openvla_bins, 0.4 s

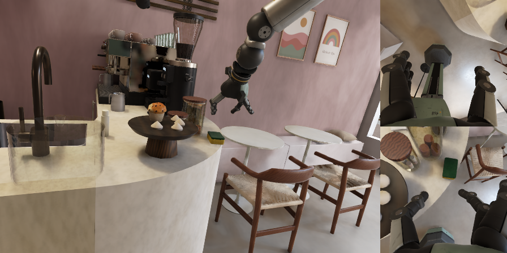R 125 -59 817, -20 63 75, 95 -7 31, 62, tips 0 -41 145, 23 102 129, 0 38 147, -23 101 131. L -91 -158 226, -13 95 28, 38 -21 90, 126, tips 0 76 145, 23 -74 147, 0 -74 147, -23 -74 147. Camera 322, 13 -95 -28

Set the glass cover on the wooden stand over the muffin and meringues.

123 90 64 142 77 117 107 128 129 128 128 129 128 128 125 128 128 128 128 128 128 128 128 128 128 255 128 128 128 128 128 128 128 128 128 128 128 128
